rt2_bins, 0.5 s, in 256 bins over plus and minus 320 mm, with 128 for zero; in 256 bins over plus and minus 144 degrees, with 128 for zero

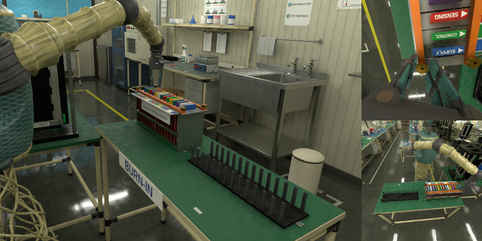R 915 188 220, 0 1 -100, -84 54 0, 29. Base. Camera -84 -1080 538, 65 69 -32, 73 -68 4

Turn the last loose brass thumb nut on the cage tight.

0 128 128 131 128 128 128 182 128 128 128
